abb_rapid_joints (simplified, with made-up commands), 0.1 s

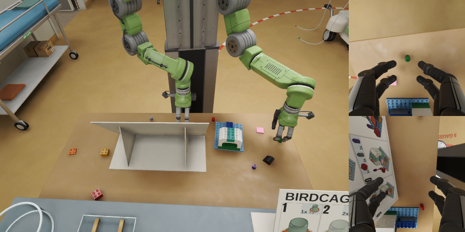R joints -42 -39 30 104 141 117 10, 240 -56 93, 0 0 -100, -99 14 0, 100, tips 19 -58 147, 18 58 146, -18 58 147, -18 -58 146. L joints 31 -27 42 74 145 108 -78, 340 352 58, 0 0 -100, 98 -22 0, 45, tips 19 31 147, 18 -30 147, -18 -31 147, -18 31 147. Torso joints 809. Base. Camera 904 -57 802, -68 -5 -73, 1 100 -7
T_ROB_R: MoveAbsJ [-41.6,-38.6,30.1,103.9,140.6,117.3,10.2], v10, fine, tool0;
T_ROB_R: g_MoveTo 99.7;
T_ROB_R: Set_thumb [18.9,-58.0,146.6];
T_ROB_R: Set_index [18.4,57.7,146.4];
T_ROB_R: Set_middle [-18.4,57.7,146.7];
T_ROB_R: Set_ring [-18.4,-58.0,146.5];
T_ROB_L: MoveAbsJ [30.8,-27.4,41.8,74.3,145.4,108.0,-77.8], v10, fine, tool0;
T_ROB_L: g_MoveTo 45.3;
T_ROB_L: Set_thumb [18.6,30.9,146.8];
T_ROB_L: Set_index [18.4,-30.5,146.8];
T_ROB_L: Set_middle [-18.4,-30.8,146.7];
T_ROB_L: Set_ring [-18.4,30.6,146.6];
Set_torso [808.9];
Set_base [0.0,0.0,0.0];

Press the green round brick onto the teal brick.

T_ROB_R: Set_thumb [18.9,-57.8,146.6];
T_ROB_R: Set_index [18.4,57.9,146.4];
T_ROB_R: Set_middle [-18.4,57.0,146.9];
T_ROB_R: Set_ring [-18.4,-57.8,146.3];
T_ROB_L: MoveAbsJ [30.6,-27.2,41.4,74.2,145.8,107.5,-77.3], v20, fine, tool0;
T_ROB_L: Set_thumb [18.6,30.9,146.2];
T_ROB_L: Set_index [18.4,-30.6,146.7];
T_ROB_L: Set_middle [-18.4,-30.9,146.7];
T_ROB_L: Set_ring [-18.4,30.4,146.3];
Set_base [0.2,0.2,0.0];
